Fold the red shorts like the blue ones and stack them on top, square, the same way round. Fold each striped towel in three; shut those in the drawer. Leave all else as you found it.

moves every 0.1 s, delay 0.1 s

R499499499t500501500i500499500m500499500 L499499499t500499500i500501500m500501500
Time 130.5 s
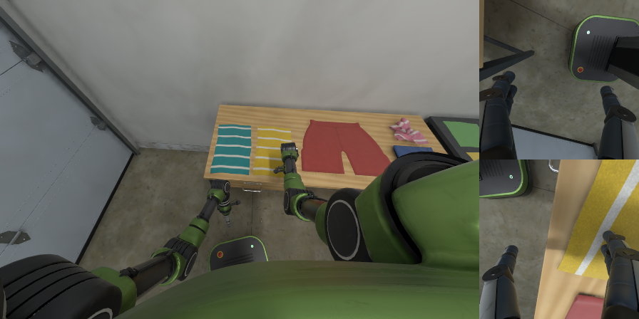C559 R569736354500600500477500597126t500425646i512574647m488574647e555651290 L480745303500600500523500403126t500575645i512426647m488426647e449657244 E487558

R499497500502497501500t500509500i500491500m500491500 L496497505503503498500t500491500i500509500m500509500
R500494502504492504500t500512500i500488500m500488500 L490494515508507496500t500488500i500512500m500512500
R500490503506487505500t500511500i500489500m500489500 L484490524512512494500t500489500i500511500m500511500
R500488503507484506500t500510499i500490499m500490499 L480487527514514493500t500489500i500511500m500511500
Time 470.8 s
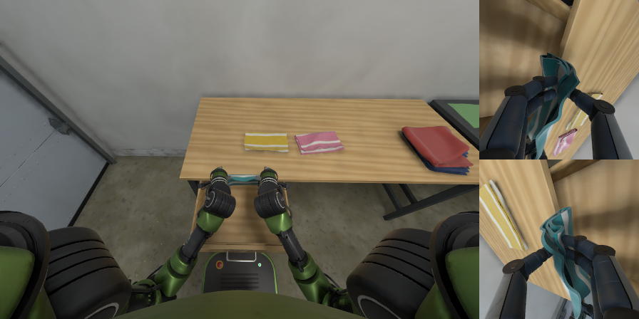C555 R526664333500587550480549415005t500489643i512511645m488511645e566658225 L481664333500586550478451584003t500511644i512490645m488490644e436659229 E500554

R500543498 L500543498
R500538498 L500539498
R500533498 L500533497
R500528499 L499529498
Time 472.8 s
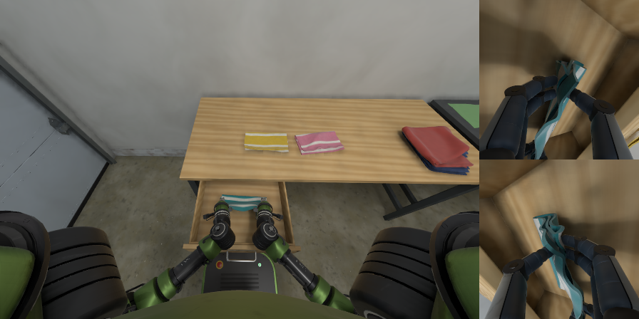C555 R526703313500591542480541411005t500490643i512512645m488511645e583652213 L481703313500591542478459589003t500510644i512490645m488490644e419654219 E500554

R501519480495500500500 L499519480495500500500
R501516483 L499516483
R500513486496500500500i500486494m500485494 L499513486496500500500
R500511489497500500500 L500511489496500500500
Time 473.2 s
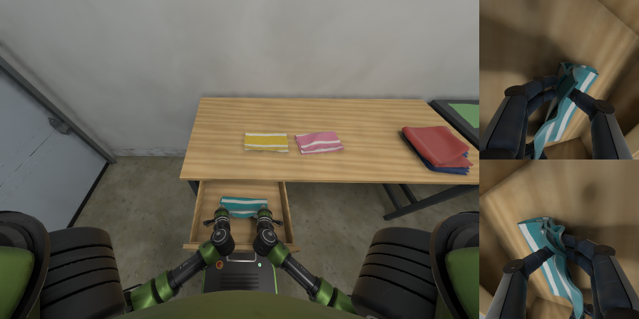C555 R526709307500593538480537409005t500490643i512512645m488511645e586651213 L481709307500593538479463590003t500510644i512490645m488490644e416653219 E500554

R500510490497501500500 L500510490
R501507493 L500507493
R501504496498500500500
L499501498499500500500
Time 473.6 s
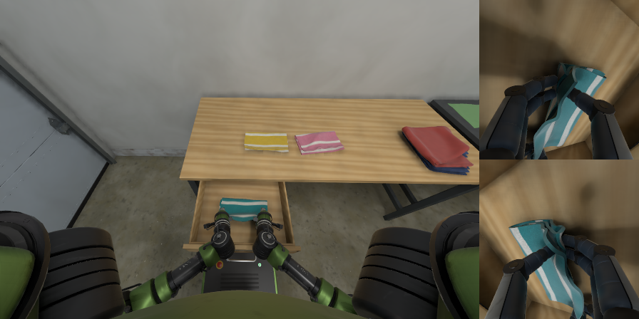C555 R526712304500594535480534408005t500490643i512512645m488511645e588650214 L481712304500594535478466591003t500510644i512490645m488490644e415653220 E500554

R500500499
L499500500
hold
R500499498498501500500t500514493i500489495m500488495 L500500498498500500500t500485492i500511495m500510496
R499498495495501500500t500499499i500501499m500501499 L501499494494500500500t500500498i500498499m500497500
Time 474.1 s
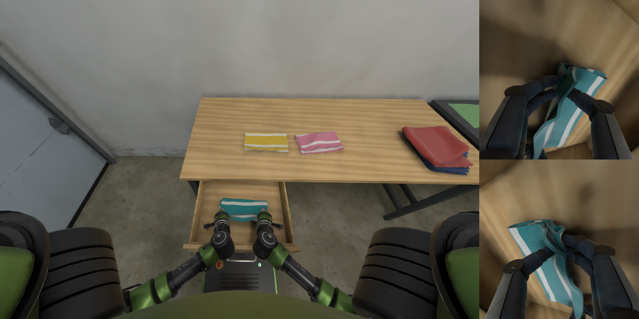C555 R526713303500594534480533408005t500490643i512512645m488511645e587650214 L481712303500594534478467592003t500510644i512490645m488490644e415653219 E500554

R499497491491500500500t500482502i500516501m500516501 L502497491491500500500t500517502i500483501m500483502
R498497489489500500500t500477502i500520501m500521501 L503496490489500500500t500523502i500478501m500478502
R498496488488500501500t500476502i500520501m500521501 L503496489488500500500t500524502i500479501m500479501
R497496489488500500500t500488501i500510500m500511500 L503496489488500500500t500512501i500489501m500489501
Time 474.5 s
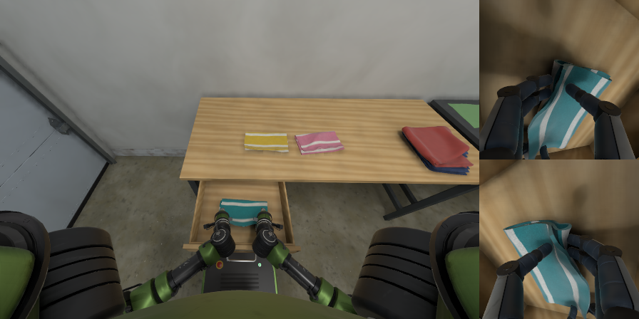C555 R526712301500596526480526406030t500476645i512523646m488523646e587651214 L481712301500596526478474594029t500523645i512478646m488477646e416653219 E500554

R497497491490500500500t500497500m500504500 L503497491490500500500t500504500m500496500
R498498494493500500500t500501500 L502498494
Rm500499500 Lt500499500
hold
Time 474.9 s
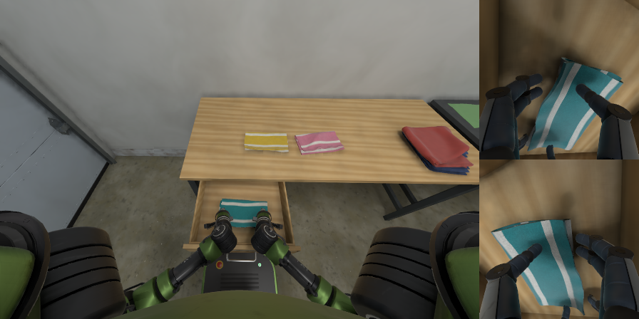C555 R525711297500599515480515403051t500465645i512533646m488534647e584651214 L482711298500599515478485596051t500535645i512466647m488467647e418654220 E500554

L500500500499500500500
hold
hold
hold
